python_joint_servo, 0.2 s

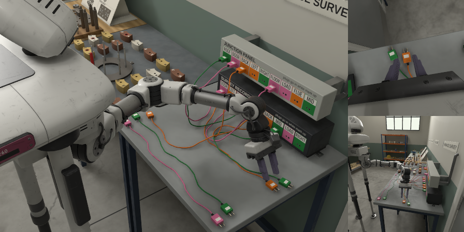R joints -24 82 84 99 -95 -69 25, 700 -333 51, -6 -50 -87, -99 13 -1, 35. Torso joints 620. Base. Camera -122 -757 941, 54 58 -60, 73 -68 0
arm.servo_j([-0.417, 1.435, 1.467, 1.725, -1.656, -1.210, 0.430])
arm.gripper.move(0.035)
torso.move(0.620)
base.move(0.000, 0.000, 0.000)

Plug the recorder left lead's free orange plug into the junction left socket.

arm.servo_j([-0.417, 1.426, 1.470, 1.721, -1.658, -1.213, 0.455])
